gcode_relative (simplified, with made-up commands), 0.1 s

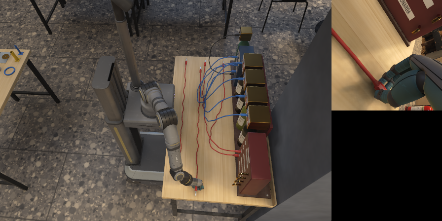R 331 -401 14, 0 -14 -99, 100 -1 0, 9, tips 13 29 104, 18 51 106, 3 50 105. Base. Camera 270 -793 1476, -9 52 -85, 100 8 -5

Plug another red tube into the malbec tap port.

G91 G1 X0.0 Y-0.4 Z1.1 A0.0 B0.0 C0.0 S0.0
